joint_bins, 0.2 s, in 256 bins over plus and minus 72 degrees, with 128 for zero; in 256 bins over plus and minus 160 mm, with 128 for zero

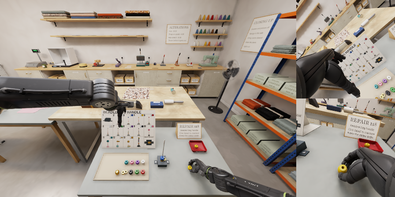R joints 30 63 -78 92 -11 -15 125, 463 -288 17, 13 48 -87, 97 -26 0, 20, tips 13 24 104, 20 56 105, 5 56 105, -8 34 54, -18 33 49. L joints 127 40 -113 118 78 -70 80, 502 112 424, 0 0 -100, -100 0 0, 81, tips 13 10 103, 18 -89 104, 3 -90 105, -11 -90 102, -24 -88 86. Torso joints 821. Base. Camera 144 -3 736, 86 -2 -51, -2 -100 0

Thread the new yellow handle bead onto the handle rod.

141 135 117 138 134 124 128 15 128 128 128 128 127 128 127 127 128 128 128 127 129 128 126 128 128 128 128 128 128 128 255 128 128 128 128 128 128 128 128 128 128 128 128 128 128 128 129 128 128 128
